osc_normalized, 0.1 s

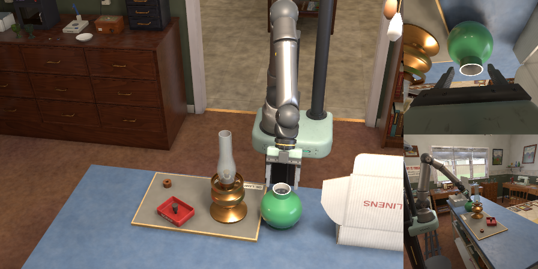R 522 54 150, 50 -1 -87, 1 100 0, 80. Camera 1695 131 1184, -79 -22 -58, -23 97 -7

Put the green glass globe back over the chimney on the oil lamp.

[0.024, 0.000, -0.030, 0.000, 0.000, 0.000, -0.45]
